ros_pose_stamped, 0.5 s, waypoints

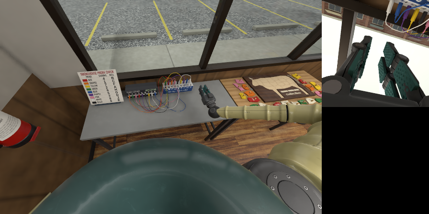R 709 -412 190, 100 5 0, -5 100 0, 25. Base. Head -6 55. Camera 122 -8 827, 57 -6 -82, -10 -99 0
pose: {position: {x: 0.7091, y: -0.4117, z: 0.1905}, orientation: {x: -0.017, y: 0.707, z: 0.016, w: 0.707}}
gripper: {position: 0.0245}
base: {forward: 0.0000, left: 0.0000, turn_left: 0.000}
head: {pan: -0.100, tilt: 0.964}

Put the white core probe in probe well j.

pose: {position: {x: 0.6685, y: -0.4157, z: 0.2645}, orientation: {x: -0.017, y: 0.707, z: 0.017, w: 0.707}}
gripper: {position: 0.1120}
base: {forward: -0.0001, left: -0.0001, turn_left: 0.000}
head: {pan: -0.102, tilt: 0.963}
